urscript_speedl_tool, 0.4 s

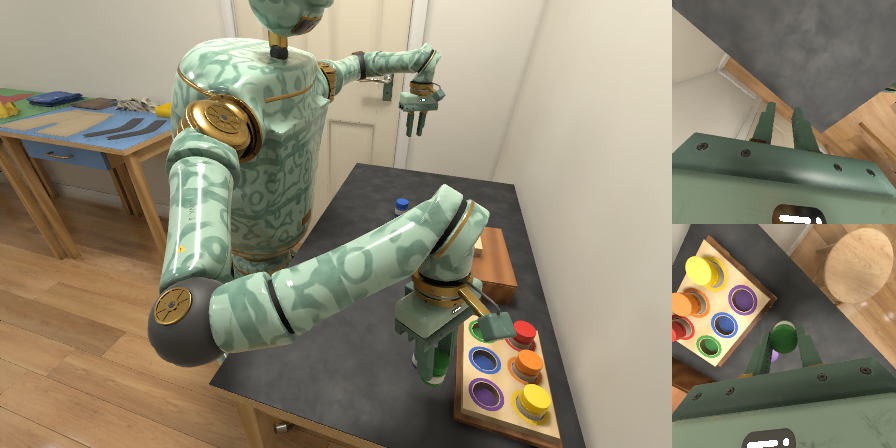R 141 410 268, 9 99 -14, -80 -1 -59, 33. L 256 349 1044, -1 100 1, -98 0 -21, 24. Base. Camera 1298, 1 56 83, 100 -1 0

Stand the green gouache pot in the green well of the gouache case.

speedl(in_tool([-0.001, -0.133, -0.035, 0.09, 0.00, -0.54]), a=5) # right
rq_move(189) # right
speedl(in_tool([0.000, 0.000, 0.000, 0.00, 0.00, 0.00]), a=5) # left
rq_move(199) # left
set_base([0.000, 0.000, 0.000])
